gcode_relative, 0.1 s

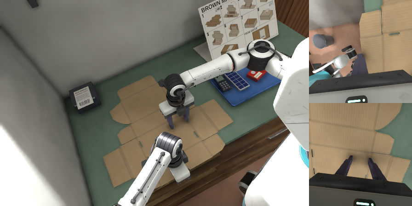R 496 24 15, 1 0 -100, -28 -96 0, 62. L 333 197 11, -10 3 -100, 96 -28 -10, 0. Base. Camera 146 326 833, 50 -30 -81, -67 -72 -15

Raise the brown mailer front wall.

T1 G91 G1 X0.0 Y0.0 Z0.0 A0.0 B0.0 C0.0 S62.1
T2 G91 G1 X0.3 Y0.7 Z3.0
